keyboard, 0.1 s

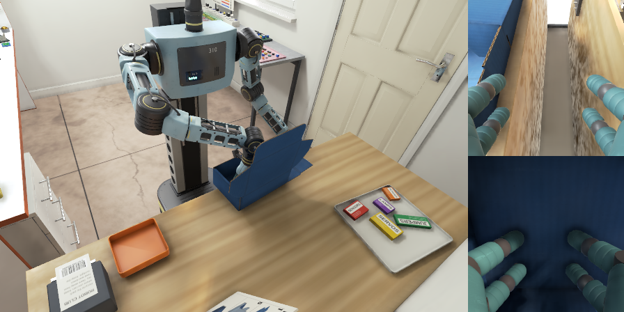R 86 715 639, 0 100 0, 79 0 61, 40, tips 19 -28 131, 19 28 131, -19 28 131, -19 -28 131. L 246 804 883, -35 -5 -93, -2 100 -5, 74, tips 19 45 131, 19 -45 131, -19 -45 131, -19 46 131. Base. Camera 1513, 4 66 75, 100 -5 0

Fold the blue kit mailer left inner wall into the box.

R> z5
